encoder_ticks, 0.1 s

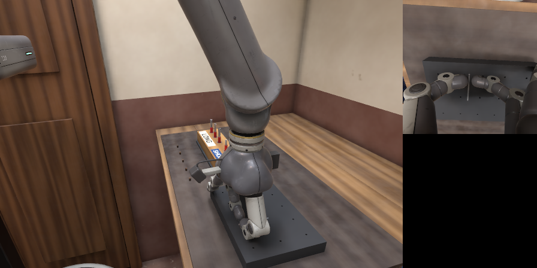R joints 34 63 10 92 -28 31 -107, 568 -248 38, 0 0 -100, 2 100 0, 6, tips 0 -16 158, 30 121 160, 0 13 160, -30 123 158. Torso joints 924. Camera 399 -584 397, 24 89 -40, 96 -27 -3
2430,2766,2161,3095,1726,2400,829,6,0,-16,158,30,121,160,0,13,160,-30,123,158,924

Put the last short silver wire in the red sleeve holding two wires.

2429,2767,2161,3095,1726,2399,830,0,0,-12,158,30,126,156,0,8,160,-30,125,157,924
